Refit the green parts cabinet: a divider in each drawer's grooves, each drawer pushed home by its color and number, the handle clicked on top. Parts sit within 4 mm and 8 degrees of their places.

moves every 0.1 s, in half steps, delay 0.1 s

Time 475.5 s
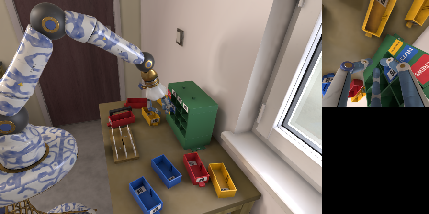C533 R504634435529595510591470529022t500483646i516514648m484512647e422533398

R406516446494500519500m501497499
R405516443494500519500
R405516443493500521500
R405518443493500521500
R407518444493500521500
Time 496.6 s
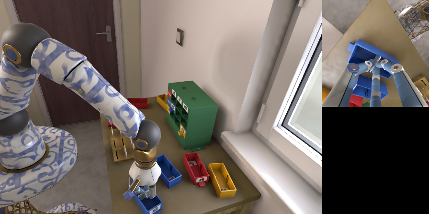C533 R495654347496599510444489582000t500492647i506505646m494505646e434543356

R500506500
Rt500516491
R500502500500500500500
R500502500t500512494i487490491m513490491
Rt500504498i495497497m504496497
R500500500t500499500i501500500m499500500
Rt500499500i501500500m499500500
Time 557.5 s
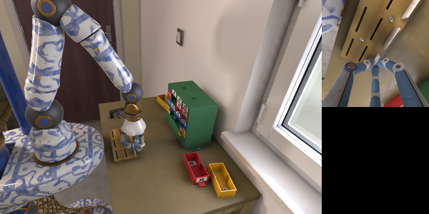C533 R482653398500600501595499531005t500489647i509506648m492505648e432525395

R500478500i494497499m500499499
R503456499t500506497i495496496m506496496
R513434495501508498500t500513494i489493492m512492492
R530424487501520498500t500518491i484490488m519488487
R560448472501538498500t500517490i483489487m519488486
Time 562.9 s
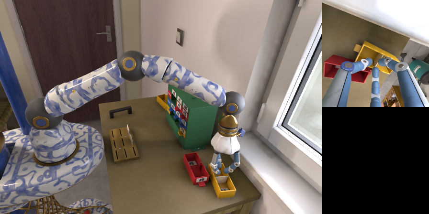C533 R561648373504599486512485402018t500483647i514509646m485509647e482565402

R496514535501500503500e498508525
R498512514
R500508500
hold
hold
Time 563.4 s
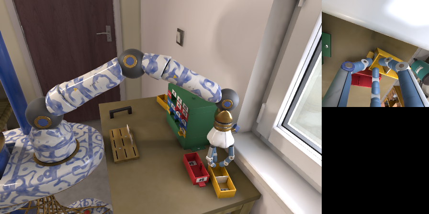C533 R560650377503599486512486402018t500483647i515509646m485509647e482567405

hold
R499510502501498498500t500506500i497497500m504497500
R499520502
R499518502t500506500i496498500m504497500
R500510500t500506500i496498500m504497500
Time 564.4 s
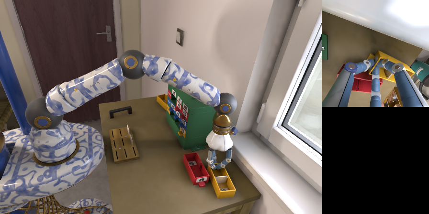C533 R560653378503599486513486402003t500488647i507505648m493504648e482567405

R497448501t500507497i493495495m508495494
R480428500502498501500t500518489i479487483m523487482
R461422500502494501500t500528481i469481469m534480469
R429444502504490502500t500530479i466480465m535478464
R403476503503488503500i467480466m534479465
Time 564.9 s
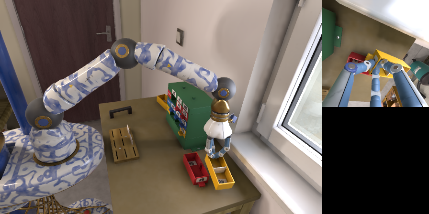C533 R550637378504599489518488402000t500491645i505504646m496504646e473554406

R387494503505486504500t500528480i467481467
R387496505505486504500
R387496503505486504500
R387496505504484506500
R389496515504478506500
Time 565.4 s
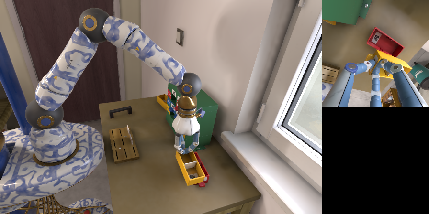C533 R523637379503600493529492405000t500491645i505504646m496504646e452535405

R393496530504470506500
R406496550504454506500
R423496571502440505500
R442496588502432505500
R456496596502428505500
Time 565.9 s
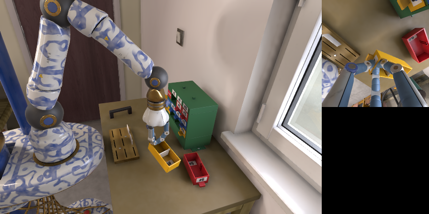C533 R499636397501600497572497431000t500491645i505504646m496504646e433526399

R464496598503426503500
R464496598503426503500
R464494598504426502500
R464496598504428502500
R469496596504430502500
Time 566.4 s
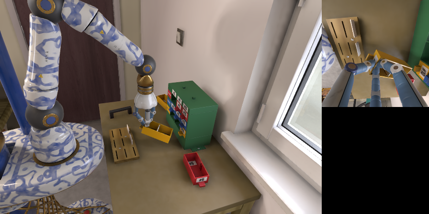C533 R490635423501600499600499491000t500491645i505504646m496504646e427525400

R479496589504434502500
R502496564504456502500
R521498537502480501500
R523500517502494501500
R510500507
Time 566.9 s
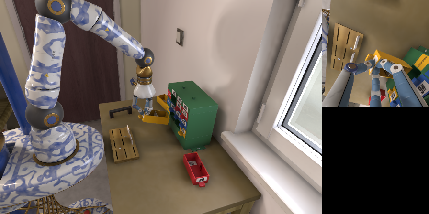C533 R492634435499600500598501519000t500491645i505504646m496504646e430526406

R504498502503500499500
hold
hold
hold
R504500502500504491500
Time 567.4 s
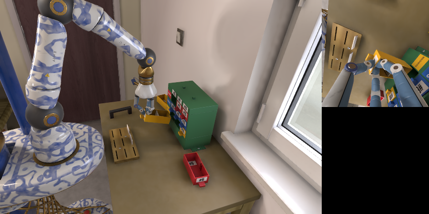C533 R492634436500600501598500519000t500491645i505504646m496504646e430526406

R509500504501508483500
R511498505501508487500
R510498502
R508494506502498496500
R505492509501494494500
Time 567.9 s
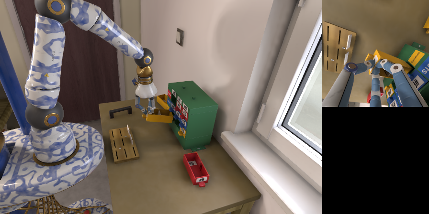C533 R495634437509600502598491516000t500491645i505504646m496504646e429526405

R508502501503490488500
R518516493503486484500
R529522489504486480500
R539522495506488481500
R556516507505494485500
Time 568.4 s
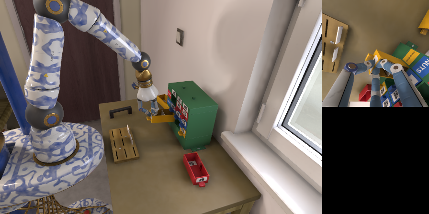C533 R501638436521598507594478525000t500491645i505504646m496504646e429526405

R565508516
R545502513502500496500
R517500505
hold
hold
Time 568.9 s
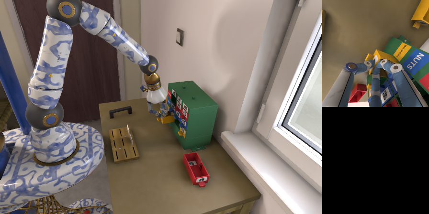C533 R510639439524597508593474526000t500491645i505504646m496504646e435528408

R500498500500500500500t500522486i474484477m527483476
R502498501t500508496i490494494m510494494
R502498501t500499500i501500500m499500500
R502496501t500499500i501501500m499501500
R500488500t500499499i501501499m499501499
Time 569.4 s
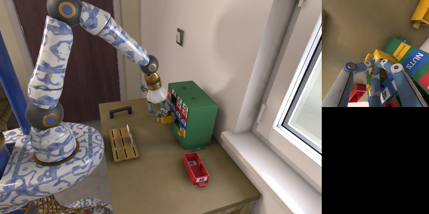C533 R510638439524597508593474526004t500488646i508505647m494505647e435528408

R498480499t500499499i501501499m499501499
R495474498t500498499i502501499m498501499
R487474494499498502500t500497500
R466492487498496504500i504501500m495502500
R450514485499496502500t500500501i503501501m495501501
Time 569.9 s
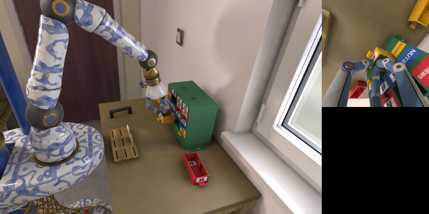C533 R507634437523597508593476527009t500485645i510506645m492507646e431526405

R455548487499496502500t500500501i503501501
R475570491499494502500
R503552499502496496500
R524520506505500489500
R554504517508500477500
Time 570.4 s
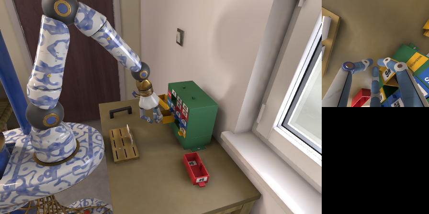C533 R504645437528596510591470529013t500485646i513506646m488507646e433527407

R578502526508500471500
R565502520509500475500
R539500511505500485500i500503501
R516500503503500493500m499502500
R505500502i501504501
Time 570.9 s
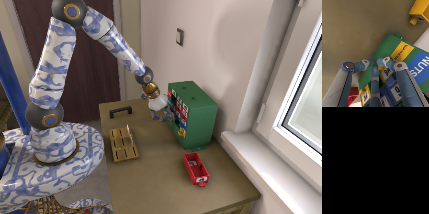C533 R516645440541590515585456528012t500485646i512504646m487506646e437530410

hold
Ri501507502m500503501
R500498500t500498500i504509502m498505501
R485496495
R465492489499502502500i504510502m498505501
R439488484496502509500i503506501m499502500
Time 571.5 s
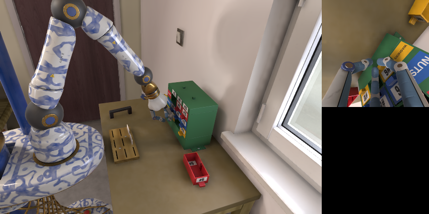C533 R514645440542590515585456527018t500484646i514510647m485510647e435528409

R421488481495500517500i500498500m500499500
R410490480491498525500i499496499
R406494481489498530500
R406494481489500535500i499498499
R406496481489500535500m500499500
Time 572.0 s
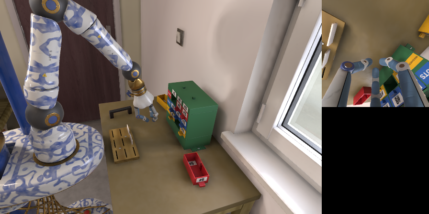C533 R490642434522597508593477530019t500483646i515510647m485509647e424524401

R410502482487500534500i500499500
R417510485489500530500
R446528489493500521500
R476544494e520510535
R494544499
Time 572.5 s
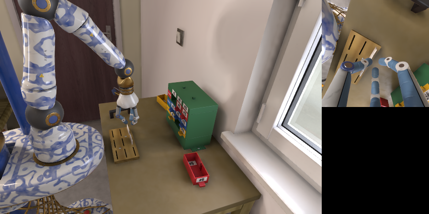C533 R473646431502600502595497531018t500483646i515509647m485509647e424524402

R498532499499500502500
R499516497
R500508500
hold
hold
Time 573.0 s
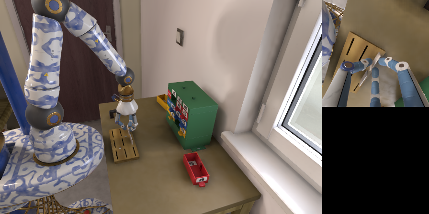C533 R472652431501600501595499531018t500483646i515509647m485509647e426526406

hold
R502502501502500501500t500505500i496498500m505497500
hold
R500502500i496497500m505497500
Rt500505500i496497500m505497500
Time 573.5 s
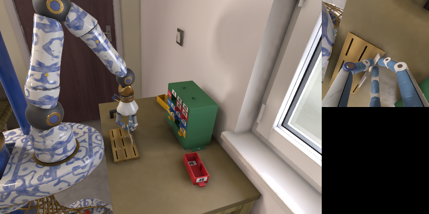C533 R472653431501600502595499531010t500488646i512507647m489506647e427526407

Ri496497500m505497500
R502496501t500499500i495497500m505497499
R500480500t500499500i495497500m501499499
R499458502500498500500i494496499
R505434509500492500500t500508497i494496496m507496496
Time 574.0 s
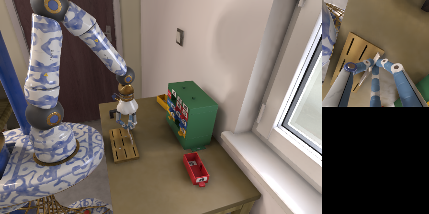C533 R472647432501600502595499532004t500487647i506504648m492505647e424525403

R515426520500484500500t500514494i487493491m515491491
R532448547499464497500t500518490i483490486m521488486
R548476576500444496500t500516491
R558494591498434495500
R560500592499432493500
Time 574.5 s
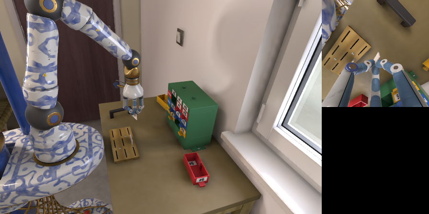C533 R483637448503600501573497568000t500490646i506504646m495504646e426526407

R559502589501432494500
R560502592501432494500
R560502592499432493500
R558500591499432493500
R561500590497432492500
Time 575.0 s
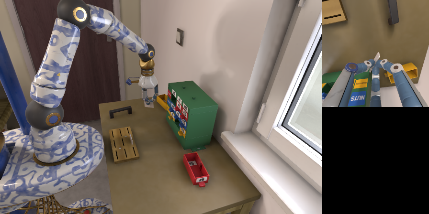C533 R499638472507600502519497598000t500490646i506504646m495504646e439535422

R561502590497432492500
R560502592497432492500
R558502591497432492500
R555506583497438492500
R547512571498448495500
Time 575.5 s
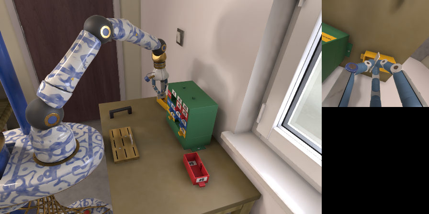C533 R514639494511599502462502592000t500490646i506504646m495504646e452551435

R529520543500468496500
R513526519502486496500
R503518503
R502510501500498500500
hold
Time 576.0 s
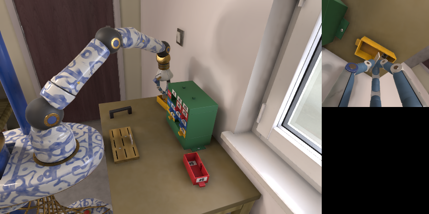C533 R517643499512599503452503588000t500490646i506504646m495504646e456558439

hold
hold
R498504499503504499500
R498506499504506500500
R498508499
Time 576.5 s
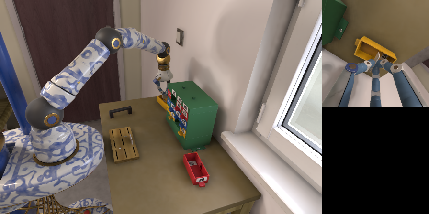C533 R517644499512599505454501589000t500490646i506504646m495504646e456557438

R499510497
R496510498
R496506498
R500510500496500509500
R505520502491500516500
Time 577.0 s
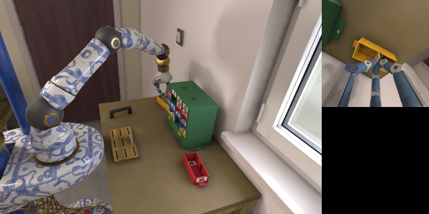C533 R516647498508600503454501589000t500490646i506504646m495504646e457559439

R509532504495500517500
R505538502500500515500
R503534499506500511500
R503528499511500509500
hold
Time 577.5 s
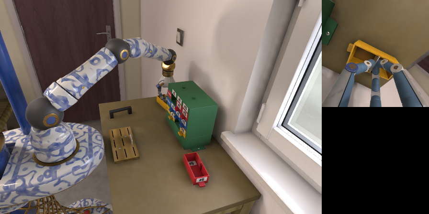C533 R517654499497600505454494589000t500491646i506504646m495504646e464568440

R500506500504500502500
hold
hold
R498504499t500511494i487492491m514491491
R498502499t500504498i495497497m505497497
R500502500t500499500i501500500m499500500
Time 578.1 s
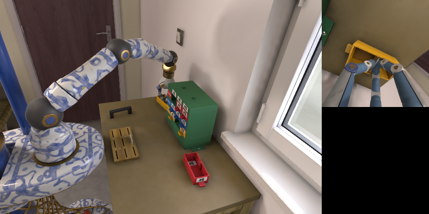C533 R517654499497600507454493589001t500490646i507505646m494505646e464567439

R500500500t500499500i501500500m499500500
R500492500t500498500i501500500m498500500
R500480500t500498499i502501499m498501499
R501468498t500495499i505503499m494503499
R502464495t500494500i506503500m493503500
R516476474500498500500t500496501
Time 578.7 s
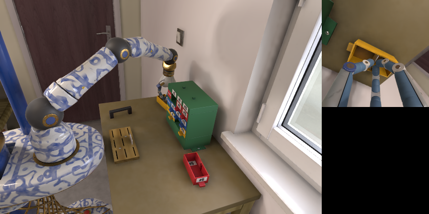C533 R517649498497600507454493589009t500485646i510507646m491507645e464565438

R528492451498496499500
R532504442498496499500e510486478
R527510448i501500500e510492482
R517514470500498500500
R507512488
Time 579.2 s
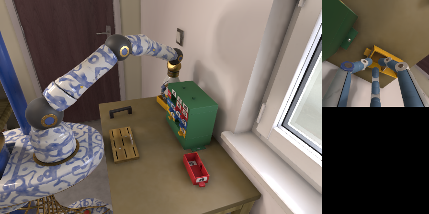C533 R524649487497600506452493588017t500483647i514508646m486509646e466562433

R501508498
hold
hold
hold
R500508500490500498500t500505500i496498500m504497500
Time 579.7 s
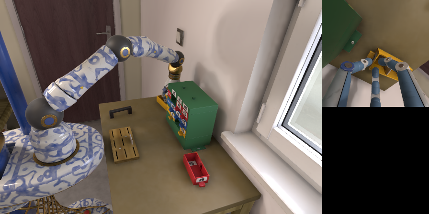C533 R524651486497600505452494587018t500483647i514508646m486509646e466563433

R501516498485500495500
R500516500t500505500
R500510500496498498500t500505500i496498500m504497500
R501506498t500505500i496498500m504498500
R500504500i496498500m502499500
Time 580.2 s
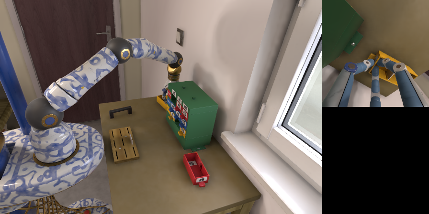C533 R524653486499600498451501587005t500489647i509506647m491506647e466566436

Rt500500499i496497500m498500500
R500494500i496496500m498500500
R500472500t500503499i499498499m501498499
R498444499t500516492i486491489m516490490
R495416498500502500500t500526484i474484476m529483477
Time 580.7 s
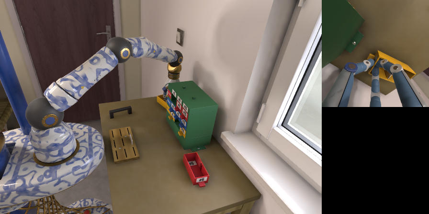C533 R524648486499600498451501587002t500490647i506505647m492506646e465564435

R487404494500504500500t500532477i467479465m534479467
R454426480500510500500t500530478i468479466m533479467
R419460465500520500500i468479467
R399484451500526500500m532480468
R398496444500532500500
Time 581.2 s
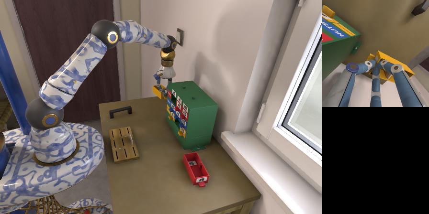C533 R507633478500600499465501594000t500492646i505505645m495505645e452545427

R408502431500540500500
R419504421500550500500
R434504408500558500500
R445502397500564500500
R453502392500568500500
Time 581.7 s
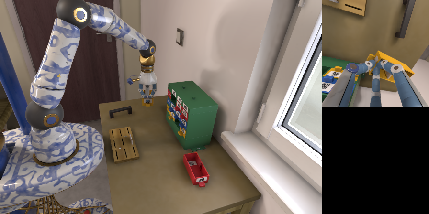C533 R489633455502600501514499599000t500492646i505505645m495505645e434529412

R458502392502570501500
R462502392502570501500
R469502390502570501500
R493502392502572501500
R519502397502574501500
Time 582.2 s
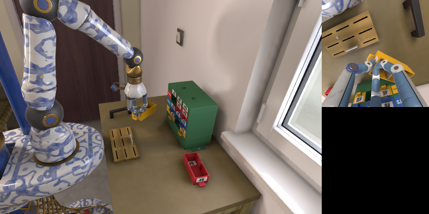C533 R482634427503600503571496570000t500492646i505505645m495505645e421523396

R551502413502566501500
R574502436502552501500
R572500466500532500500
R557500490498516499500
R532498501
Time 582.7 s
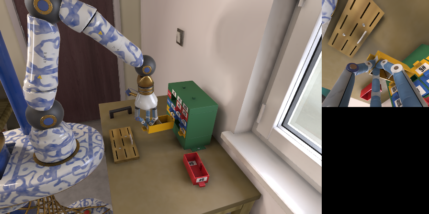C533 R497634416503600503590496543000t500492646i505505645m495505645e429525398

hold
R502500501
hold
hold
R500498500
hold
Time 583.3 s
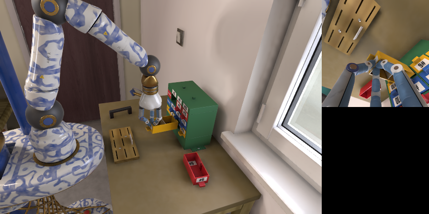C533 R498634416503600502590496543000t500492646i505505645m495505645e430525399

hold
R507498505494500508500
R512498507491500516500e533514534
R514498508493500512500e530512531
R511498505e516506514
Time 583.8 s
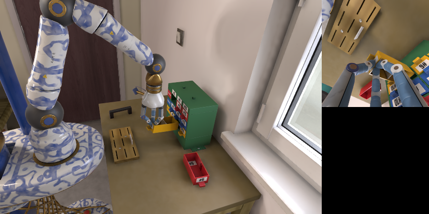C533 R500634417496600498590505543000t500492646i505505645m495505645e435527403

R508492497501502498500
R509492495502506496500
R509502504504510491500
R511514516506512485500
R518522523509514480500
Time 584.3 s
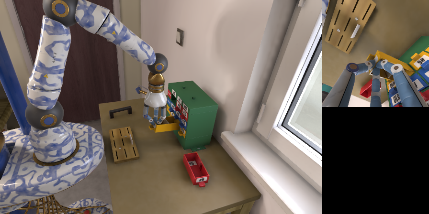C533 R503635419503600501593497536000t500492646i505505645m495505645e435527403

R530524526507512479500
R550516526504508486500
R563506525503504493500
R546502516
R517500505
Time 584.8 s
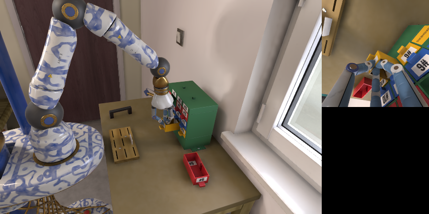C533 R514638424512599503594488531000t500492646i505505645m495505645e440530407

hold
hold
R500500500t500529479i469480468m531480469
R502500501t500521486i476484478m524484479
R502498501t500506496i493494494m507494494
R502496501t500494501i507502501m494502501
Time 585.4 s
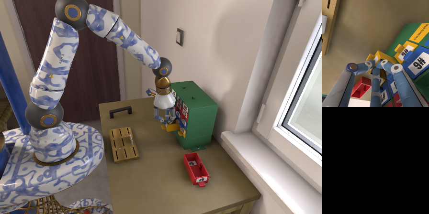C533 R515638424512599504594487531000t500491646i505505645m494505645e441530408

R500488500t500493500i508503501m492503501
R498480499t500493500i507502501
R495474498501500498500t500496500i505501501
R487474494502500496500t500499501
R465490489503500493500i501500500
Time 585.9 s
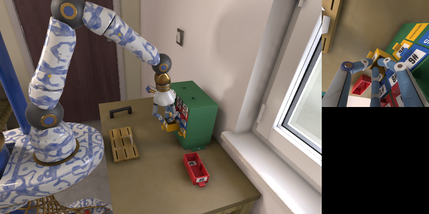C533 R514633424513599504594486530015t500484646i513507646m487508646e437528405

R446516483504500491500t500501500
R453552484504500491500
R475572487504500491500
R502556496505500489500
R524520506505500485500
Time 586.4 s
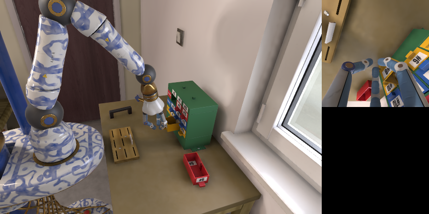C533 R507645421524597509592475530015t500485646i513507646m487508646e434527403

R554504517508500477500
R576502525509500469500
R567502521509500475500i499503501m501501501
R540500513505500485500
R517500505503500493500i499504501
